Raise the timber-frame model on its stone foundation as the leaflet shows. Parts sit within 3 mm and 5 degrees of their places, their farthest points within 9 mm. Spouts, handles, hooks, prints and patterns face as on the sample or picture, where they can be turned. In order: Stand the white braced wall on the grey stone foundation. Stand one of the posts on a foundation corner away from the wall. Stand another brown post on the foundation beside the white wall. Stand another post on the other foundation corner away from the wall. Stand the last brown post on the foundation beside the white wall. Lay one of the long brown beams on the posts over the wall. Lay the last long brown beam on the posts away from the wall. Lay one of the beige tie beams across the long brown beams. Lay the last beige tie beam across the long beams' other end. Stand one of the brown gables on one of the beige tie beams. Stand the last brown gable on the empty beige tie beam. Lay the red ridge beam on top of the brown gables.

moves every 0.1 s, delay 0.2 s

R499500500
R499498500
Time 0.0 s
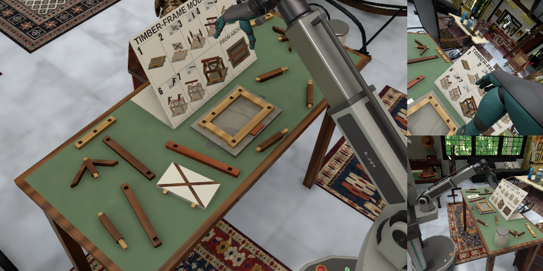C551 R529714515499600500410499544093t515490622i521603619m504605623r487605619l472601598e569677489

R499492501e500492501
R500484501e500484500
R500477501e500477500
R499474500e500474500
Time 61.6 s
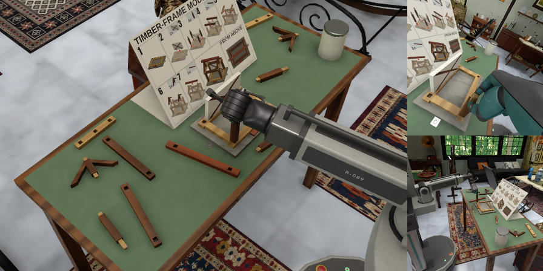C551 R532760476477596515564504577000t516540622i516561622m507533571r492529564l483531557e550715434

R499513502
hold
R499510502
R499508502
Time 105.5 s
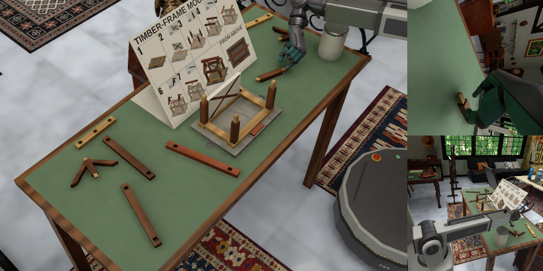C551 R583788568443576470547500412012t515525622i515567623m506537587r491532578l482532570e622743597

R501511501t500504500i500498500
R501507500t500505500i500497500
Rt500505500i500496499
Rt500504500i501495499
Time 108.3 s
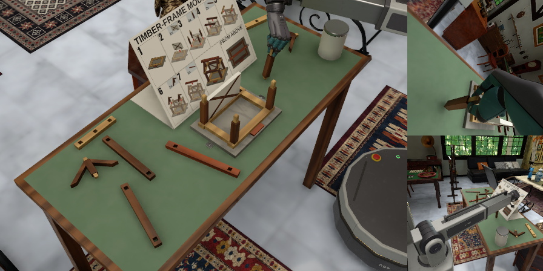C551 R566762559469594484547500412000t515537622i516562622m507534582r492530574l482531566e594715585

R500492500m500501501l500500501
hold
hold
hold
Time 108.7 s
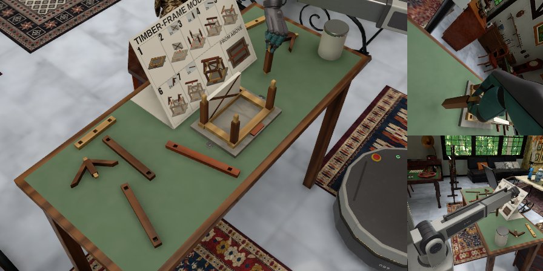C551 R565758559470594485547501412000t515537622i516562622m507535582r492530574l482531567e592711584

hold
hold
R500499499501503500500t501506498i501494499
R497498497502506500500t501511496i502489497m500499497r500500497l501500498
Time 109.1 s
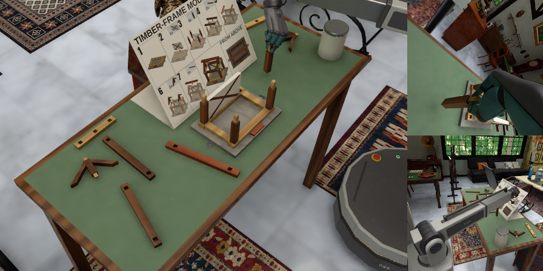C551 R565758559470594484547501412000t515537622i516562622m507535583r492530574l482531567e592711584

R495497494503510499500t501512496i502488497m500498496r500499496l502500496
R493497492504513499500m500498496r500499496
R492496490505516500500t501512495m500499496r500499496l501500496
R491496489505517500500m500499496r500499496l501500496
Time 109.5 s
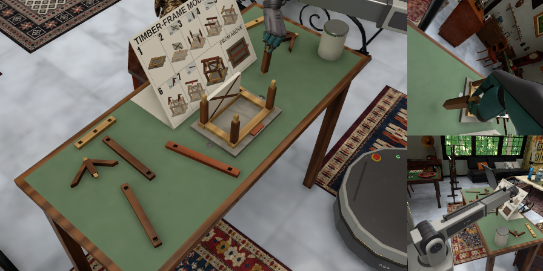C551 R562757556469595494533505406000t515539622i516561622m507534579r492529571l483531563e593709581

R490496489504518500500m500499496r500499496
R489496489503518500500m500499496r500499496l500500497
R490496489502518501500t502511496m500499496r500500496l500500497
R490495489502518501500m500499496
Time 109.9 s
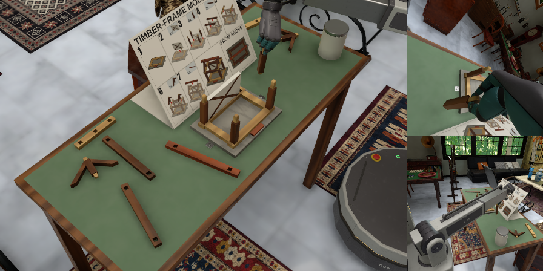C551 R558756552470595506511510401000t515539621i516561622m507533575r492528568l483531559e595706573

R490495490501518502500
R490495489501518502500m500500497r499501498
R490496490500518503500
R489496490499517503500
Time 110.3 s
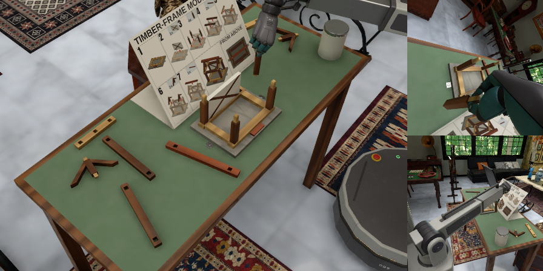C551 R553754548472595516484512402000t515539622i516561622m507532571r492528565l483531557e597705566

R490496490498517503500
R490496490497518504500
R489496489497518505500
R489496489496517505500
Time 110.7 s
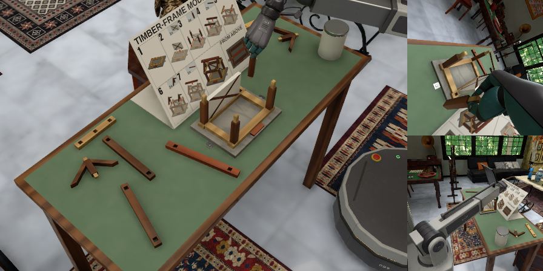C551 R547752543473594521456507410000t515539622i516561622m507532570r492529564l483531556e598704559

R490497491496516504500
R492500492496514504500
R494503494496510504500
R496506496497507503500
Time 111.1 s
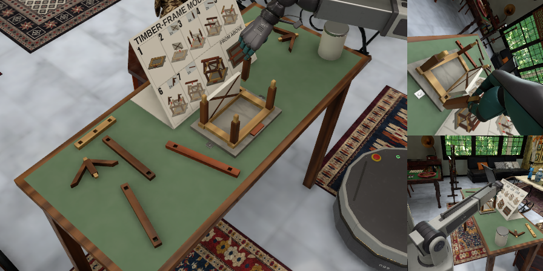C551 R543751539473594521439500421000t515539622i516561622m507532570r492529564l483531556e600705553

R498506498498504502500
R500505499
hold
hold
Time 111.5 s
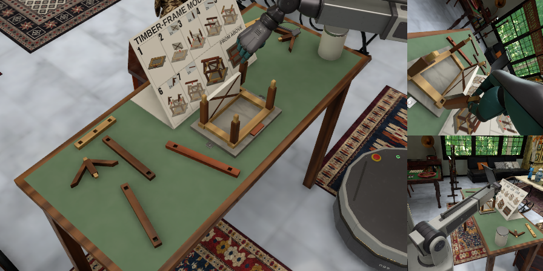C551 R541753538471594520434496425000t515539622i516561622m507532570r492529564l483531556e601708551

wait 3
R500503499499501500500
R499506497499502500500
R499507496498502500500
R500506497498502500500
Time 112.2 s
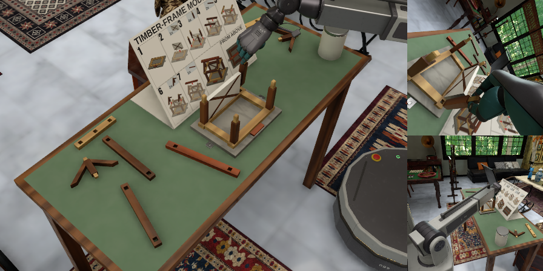C551 R541754537472594520433496425000t515539622i516561622m507532570r492529564l483531556e600709550

R500505499
R501505500
R501505501
R501506501
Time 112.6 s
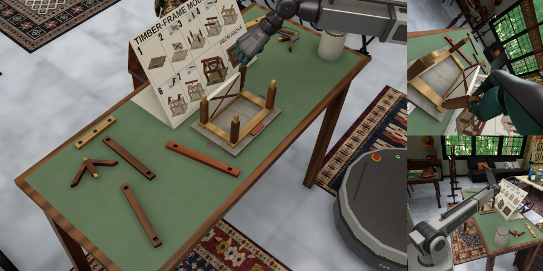C551 R540757536472594519432494427000t515539622i516561622m507532570r492529564l483531556e600711550

hold
hold
R501505502
hold
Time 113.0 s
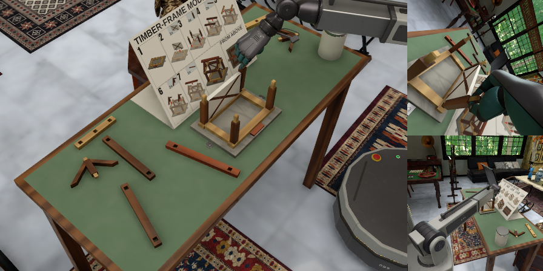C551 R540757536472594519432494427000t514539621i516561622m507532570r492529564l483531556e600712550

hold
R501502502
R502498502
R503495504
R504493505
R504492505499500501500
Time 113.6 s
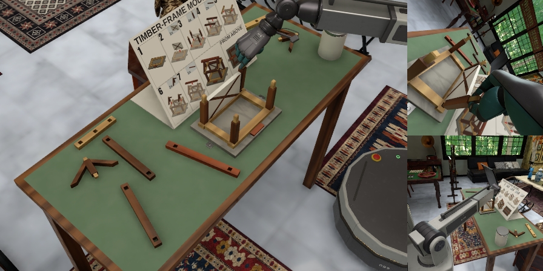C551 R541756536472594519432494427000t515539621i516561622m507532570r492529564l483531556e600711550

R504495504
R503498503
hold
hold
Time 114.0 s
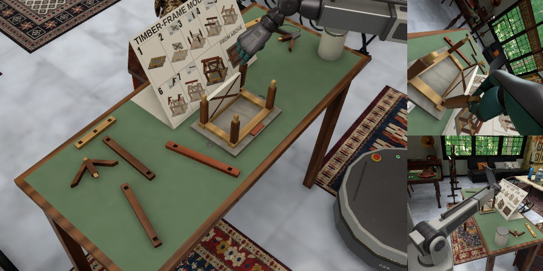C551 R542754537471594518432493427000t515539621i516561622m507532570r492529564l483531556e601710551

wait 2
R499501499501501499500
R497503498501501497500
R496503497501500496500
R497503497501500496500
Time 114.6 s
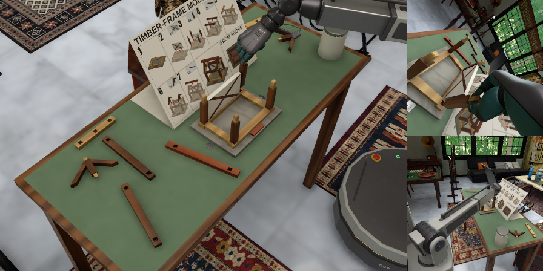C551 R541754537473594519431495428000t515539621i516561622m507532570r492529564l483531556e600709550

R499503498
R501505500
R502505501
R501505501t503510497i502488497r500500498
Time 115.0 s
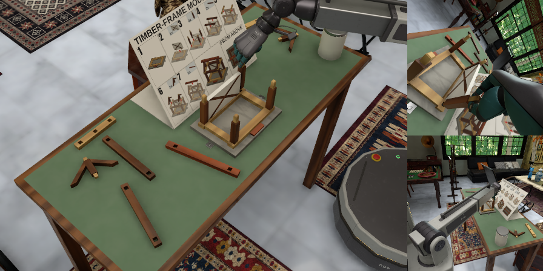C551 R540756536477595520431499428000t515539621i516561622m507532570r492529564l483531556e597710549

hold
hold
hold
R502504501500501500500t503514494i502487496
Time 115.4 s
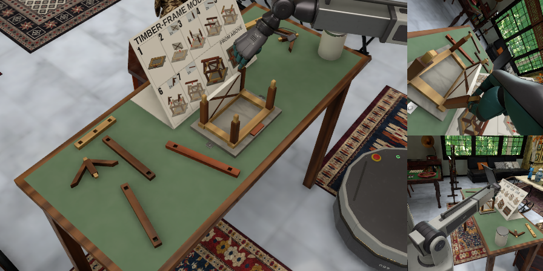C551 R540757536477595520431498428000t516538622i517560622m507532570r492529564l483531556e597711549

R502507501500503500500t503518492i502482494
R501510501500504500500
R501511501500505500500t504518492i503480493
R501513501500505500500
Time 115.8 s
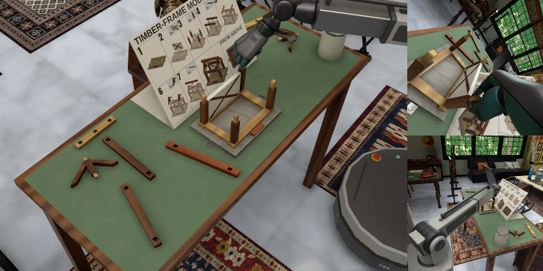C551 R540759536477595521429498430000t515539621i516560622m507532570r492529564l483531556e597712548

R501514501500504500500
R501511501500503500500
Rt502519492
R501509502
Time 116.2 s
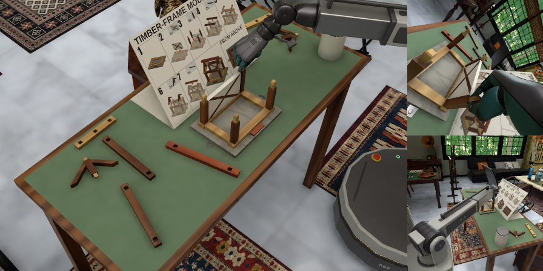C551 R540760536478595522425497434000t515539621i517560622m507532570r492529564l483531556e598714547

R501507502
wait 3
R501504501t502510496i501490497r500500499
R501502501t500499500i500499500r500500501
R501500501i500501500r499500500
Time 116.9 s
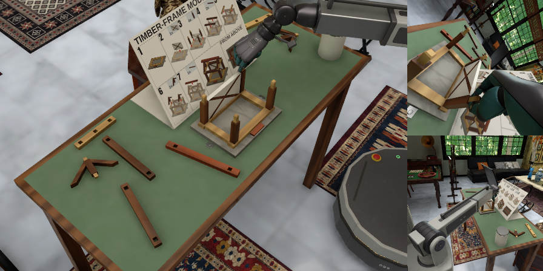C551 R540760536478595522424497435000t514539621i517560622m507532570r492529564l483531556e598714547

R502498501r500500499
R502494501t500500499i500501500r500500499
R501489501t500499500i500501500
R500484501t500495500i500505501m500500501r500500501l500500501
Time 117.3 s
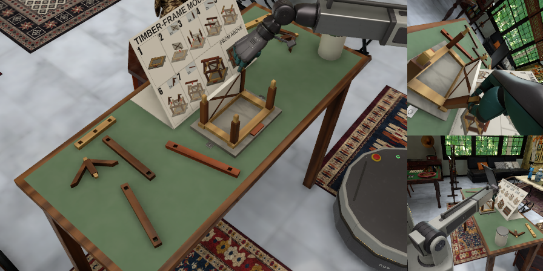C551 R540759536479595522424498435000t514537622i517562622m507532570r492529564l483531556e598712547

R497480500500500501500t501487500i499509500m500501508r499501505l500500502
R491480498500499502500t501486500i499512500m500501511l499500507
R485483497500498503500t500486500i498513500m500502511l500501510
R481489496501498503500t500488500i499512500m499503509r500502508l500500506
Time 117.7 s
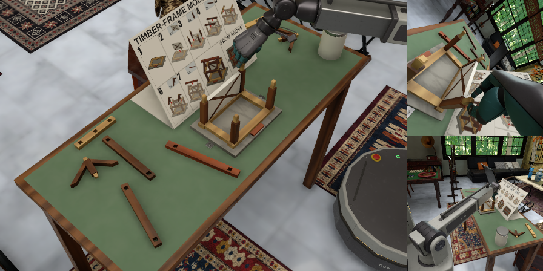C551 R538753536478595522424498435006t515529622i517568623m507533574r492529567l483531558e597706546

R481495496501498503500t500491500i499509499m499503506r500501507l500501503
R486500496500498502500m500501503r500501506l500501502
R492502498i499501500m500501502l500501506
R498502500500499501500i500499500
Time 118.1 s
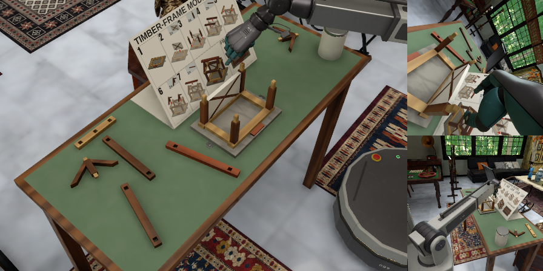C551 R530749534474594522427496432028t515516622i515582623m506536585r492531575l482531565e590704545

hold
hold
hold
hold
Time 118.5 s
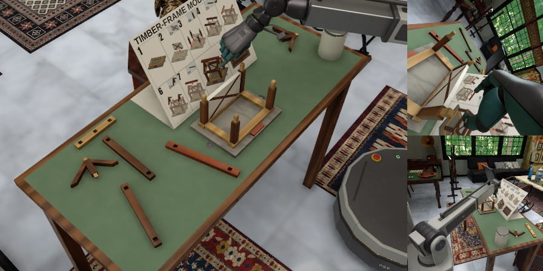C551 R529749533473594522427495431030t515514622i515581623m506536586r492531578l482532570e589705545

B502505500
B505513500
B509524500
B513533500
B517542500
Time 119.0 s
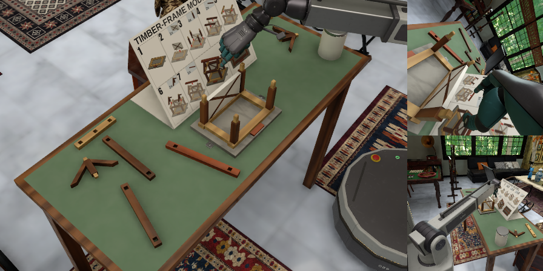C551 R526749531473594522427495431030t515514622i515581623m506536586r492531578l482532570e585705541

B520550500
B522556500
B524561501
B525564501
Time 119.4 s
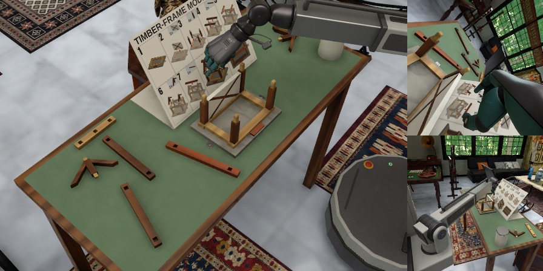C551 R511750517473594522427495431030t515514622i515581623m506536586r492531578l482532570e570705527

B525565501
B525566500
B526565500
B526563500
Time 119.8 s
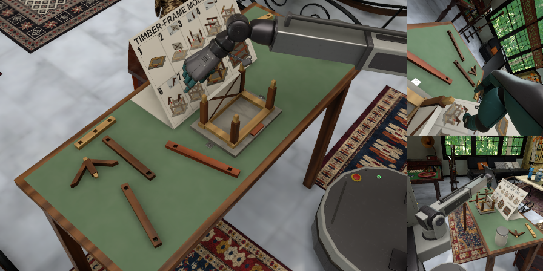C551 R493748496472593522428495431030t515514622i515581623m506536586r492531578l482532570e545706509

B523557500
B520551500
B517546500
R500500499 B514537500
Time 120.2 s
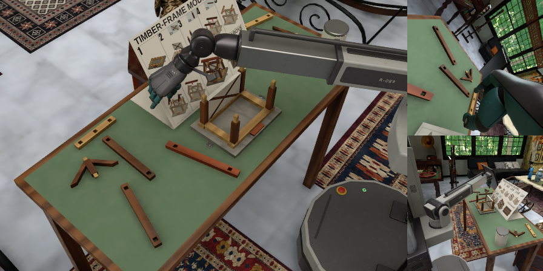C551 R469749478473594522428495431030t515514622i515581623m506536586r492531578l482532570e526706488

B511527500
B507517500
hold
hold
